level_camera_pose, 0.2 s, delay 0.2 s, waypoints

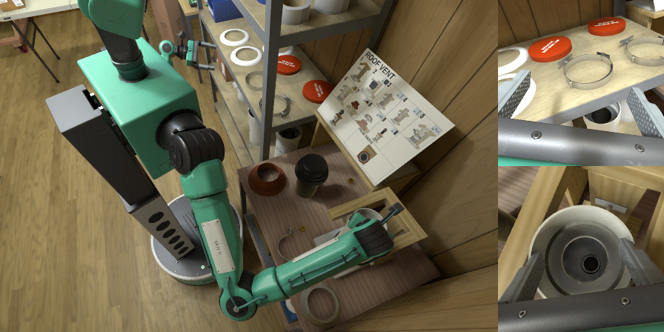R 367 773 288, 37 81 45, 78 -1 -63, 85. L -181 719 1103, 97 23 3, -4 30 -95, 110. Base. Camera 1813, -1 83 55, 100 1 0
R592693322537581545578499437085 L455680526597523503496530405110 B500500500

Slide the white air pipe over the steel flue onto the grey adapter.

R592694322536581545578500437075 L456680525597523503496531405110
